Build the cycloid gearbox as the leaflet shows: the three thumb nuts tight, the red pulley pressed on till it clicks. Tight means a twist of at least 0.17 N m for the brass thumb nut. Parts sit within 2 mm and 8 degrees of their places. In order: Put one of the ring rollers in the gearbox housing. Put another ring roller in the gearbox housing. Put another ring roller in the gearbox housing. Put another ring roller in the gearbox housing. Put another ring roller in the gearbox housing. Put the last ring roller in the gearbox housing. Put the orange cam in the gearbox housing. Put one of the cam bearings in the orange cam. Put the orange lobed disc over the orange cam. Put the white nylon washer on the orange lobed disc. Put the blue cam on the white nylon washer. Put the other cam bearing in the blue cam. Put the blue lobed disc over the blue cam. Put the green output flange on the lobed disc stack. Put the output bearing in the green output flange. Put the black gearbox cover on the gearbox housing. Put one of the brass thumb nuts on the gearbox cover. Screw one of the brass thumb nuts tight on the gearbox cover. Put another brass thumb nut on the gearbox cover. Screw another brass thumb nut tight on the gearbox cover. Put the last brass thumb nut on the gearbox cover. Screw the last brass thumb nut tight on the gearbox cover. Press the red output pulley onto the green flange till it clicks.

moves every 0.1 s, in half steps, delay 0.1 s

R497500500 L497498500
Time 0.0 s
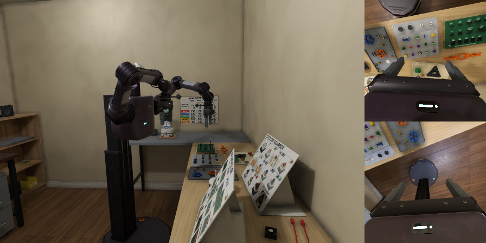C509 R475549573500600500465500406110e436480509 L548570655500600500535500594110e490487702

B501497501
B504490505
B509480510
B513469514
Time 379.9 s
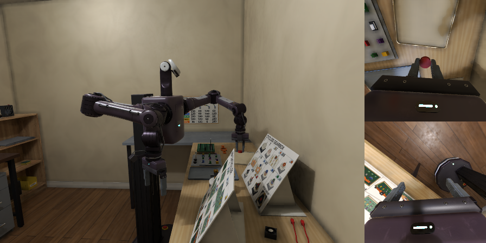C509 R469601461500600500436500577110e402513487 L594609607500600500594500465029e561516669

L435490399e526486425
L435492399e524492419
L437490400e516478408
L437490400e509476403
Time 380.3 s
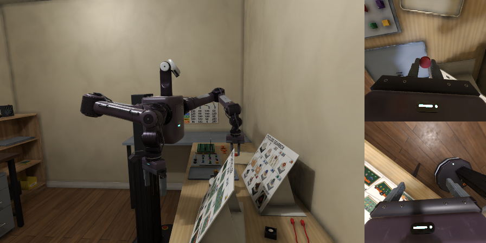C509 R469601461500600500436500577110e402513487 L580607584500600500594500465029e567512652

L437490400e505488403
L437490400e501500401
L437490400e494504399
L438490399e487504399
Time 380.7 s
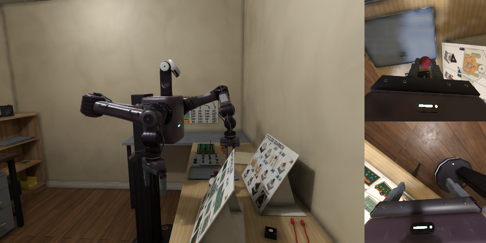C509 R469601461500600500436500577110e402513487 L567605561500600501594500465029e568509630

L438490402e474492398
L443490413e466484407
L452492426e464488422
L465494447
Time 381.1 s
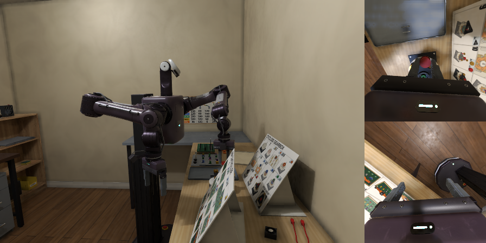C509 R469601461500600500436500577110e402513487 L554603539500600501594500465029e563507608

L478496469
L491496487
hold
hold
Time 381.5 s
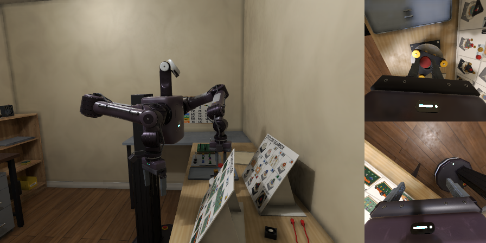C509 R469601461500600500436500577110e402513487 L549602530500600500594500465029e559507600

hold
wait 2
L498500504
L499500506
hold
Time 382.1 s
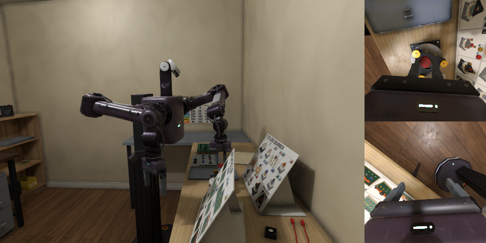C509 R469601461500600500436500577110e402513487 L548602531500600500594500465029e559507600

hold
hold
B501496500
B502487501
B504478501
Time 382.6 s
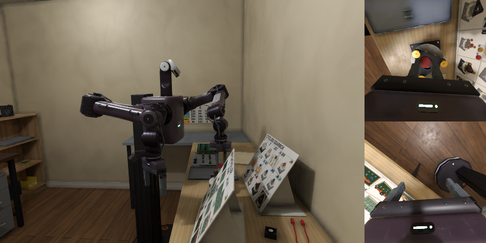C509 R469600461500600500436500577110e402513486 L549602531500600500594500465029e560507599

B504475501
B503481500
hold
hold
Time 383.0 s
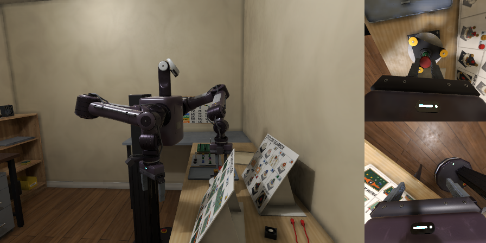C509 R468601450500600501435499576110e401513477 L547603520500600501594500466029e558507590

hold
hold
hold
hold
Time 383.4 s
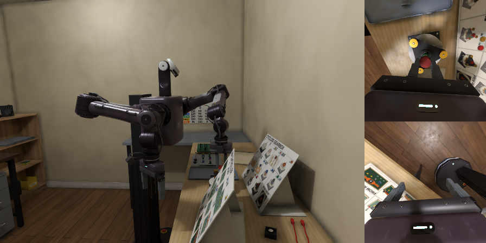C509 R468600453500600500435500576110e401513477 L548602522500600500594500466029e558507591

hold
hold
hold
hold
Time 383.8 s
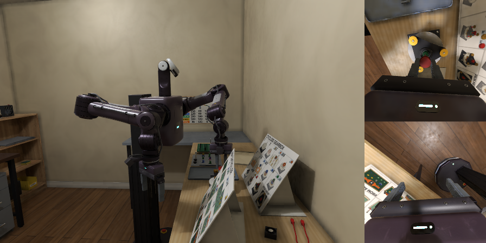C509 R468601451500600500436500576110e401513477 L547602521500600500594500465029e558507590

L502510506
L501520509
L501520509
L502514506
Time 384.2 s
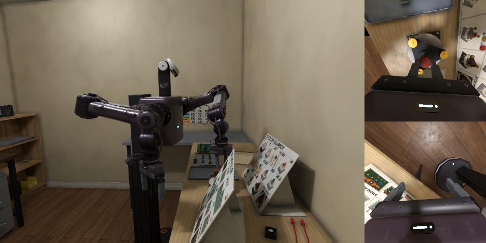C509 R468601451500600500436500576110e401513477 L548605522500600500594500465029e559508591

L501512504
L500512503
L497508502
hold
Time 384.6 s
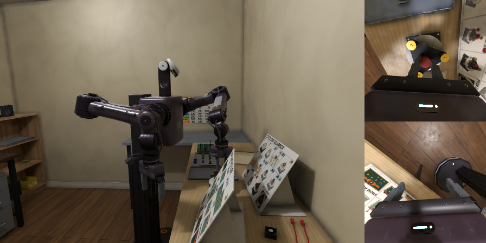C509 R468601451500600500436500576110e401513477 L548608522500600500594500466029e560510591

hold
L498496504
L498488504
L500488503
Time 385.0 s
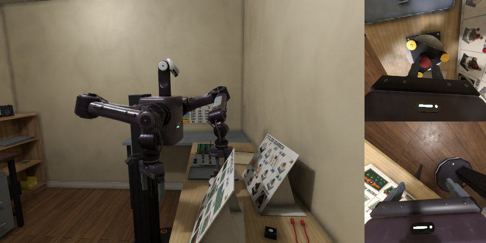C509 R468601451500600500436500576110e401513477 L548608523500600500594500466029e559510591

hold
hold
L498498501
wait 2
L498502501
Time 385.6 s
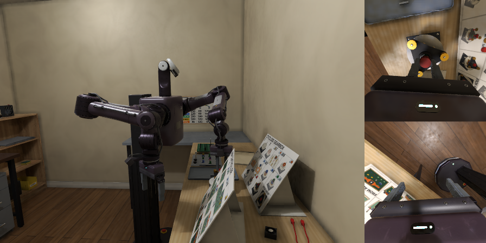C509 R468601451500600500436500576110e401513477 L548606522500600500594500466029e559509591

L497504500
L497506500
L498506501
L500506503
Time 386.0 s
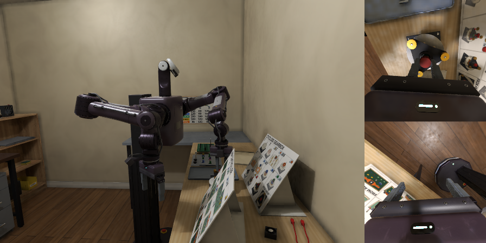C509 R468601451500600500436500576110e401513477 L548607522500600500594500466029e559510590

L500504503
L500502503
hold
hold
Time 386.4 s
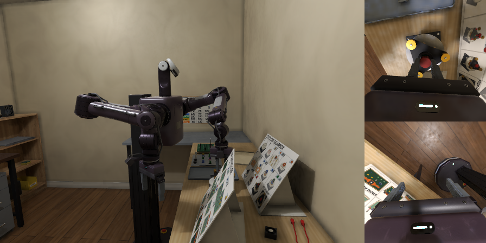C509 R468601451500600500436500576110e401513477 L548608522500600500594500466029e559511590

L500504503
L500510503
L498510501
L498506501
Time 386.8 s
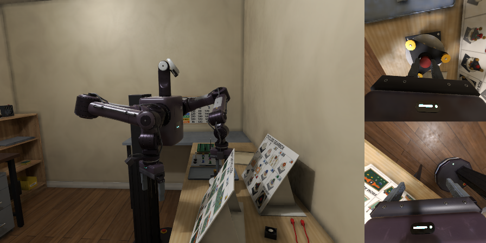C509 R468601451500600500436500576110e401513477 L548610522500600500594500466029e560511590

hold
hold
L500500503
L500496503
L498494504
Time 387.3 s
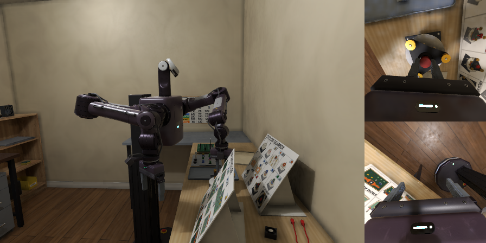C509 R468601451500600500436500576110e401513477 L548610522500600500594500466029e559512590

hold
hold
L498496501
hold
hold
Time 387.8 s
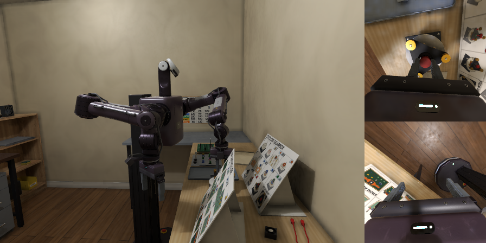C509 R468601451500600500436500576110e401513477 L548609522500600500594500466029e560511590

hold
L500494503
hold
hold
L498498501
L498502501500500500515
L498502501500500500511
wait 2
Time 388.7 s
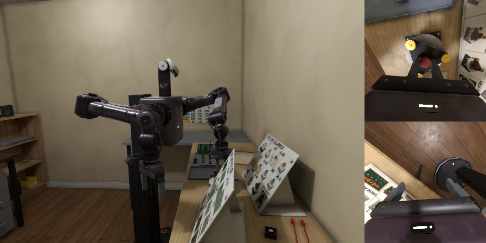C509 R468601451500600500436500576110e401513477 L548610522500600500594500466031e559512590

hold
hold
L498496504
L497480507
L495458511500500500520
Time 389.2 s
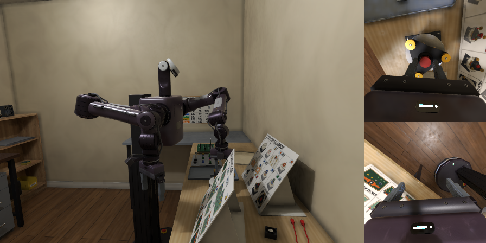C509 R468601451500600500436500576110e401513477 L548610522500600500594500466040e560512590

L485440530e501462529
L472428554e498440548
L464428570e494432561
L460434578e497446566
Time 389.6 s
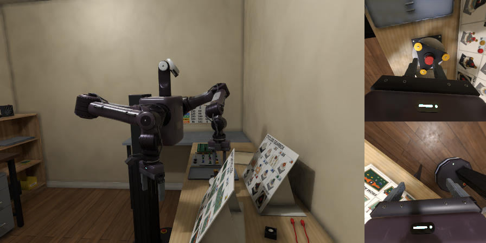C509 R468601451500600500436500576110e401514477 L544596530500600500594500466043e559499601

L463444573
L470454561e493464552
L477468543e484462536
L485478528e487474524
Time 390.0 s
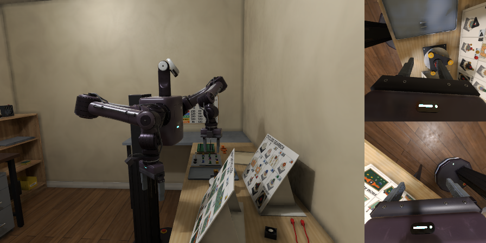C509 R468601451500600500436500576110e401513477 L537585543500600500594500466060e558493611

L492488516
hold
hold
hold
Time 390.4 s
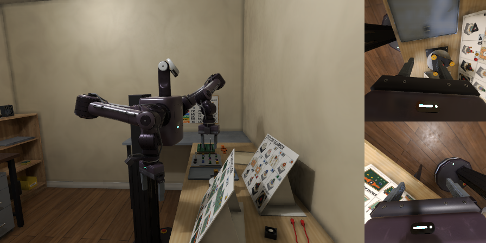C509 R468601451500600500436500576110e401513477 L535582546500600500594500466060e557489614

hold
hold
hold
hold
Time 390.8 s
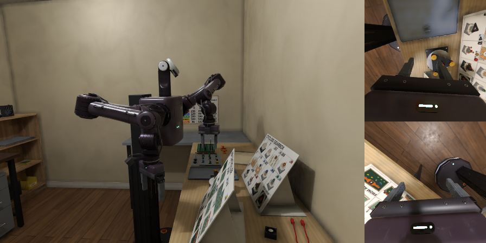C509 R468601451500600500436500576110e401513477 L535582546500600500594500466060e557490614

hold
hold
hold
hold
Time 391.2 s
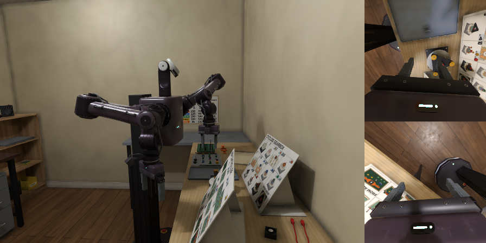C509 R468601451500600500436500576110e401513477 L535582546500600500594500466060e557490614

done
